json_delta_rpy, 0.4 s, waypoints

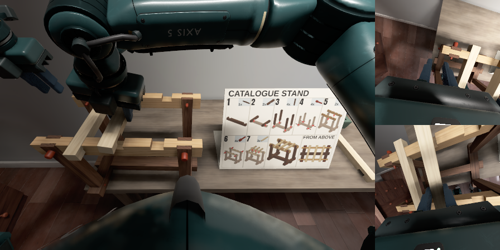R 366 154 1108, 27 19 -94, -4 -98 -21, 28. L 445 350 1127, 26 0 -97, 0 -100 0, 26. Base. Head 0 48. Camera 108 0 1357, 67 0 -74, 0 -100 0

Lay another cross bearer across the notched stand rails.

{"right": {"position": {"x": 0.6, "y": -1.4, "z": -4.9}, "rotation": {"roll": 0.0, "pitch": -0.1, "yaw": 0.0}, "grip": 0.00}, "left": {"position": {"x": -0.1, "y": 0.0, "z": 0.0}}, "base": {"forward": 0.0, "left": -0.2, "turn_left": 0.0}, "head": {"pan": -0.1, "tilt": -0.1}}
